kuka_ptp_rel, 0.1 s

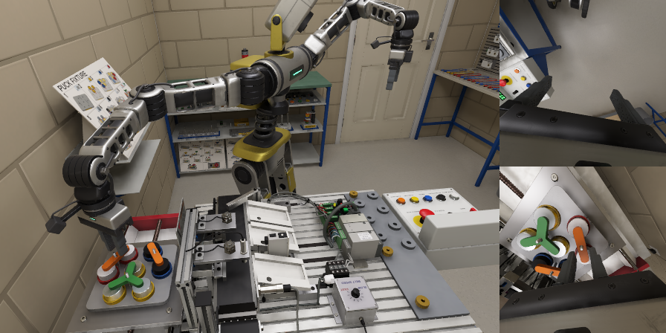R joints 88 128 -97 65 -85 83 20, -7 -734 991, 0 0 -100, -99 -11 0, 25. L joints -32 134 43 108 -55 81 -137, 397 244 1162, 0 0 -100, 0 100 0, 110. Torso joints 475. Base. Camera 512 -958 1485, -46 71 -53, 85 52 -4

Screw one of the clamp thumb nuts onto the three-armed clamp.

R: PTP_REL {A1 -0.79, A2 0.13, A3 3.83, A4 0.37, A5 -0.69, A6 3.21, A7 -0.26}
L: PTP_REL {A1 -0.12, A2 -0.01, A3 -0.07, A4 0.13, A5 -0.12, A6 -0.20, A7 0.08}
SET_torso({t1 1.4})
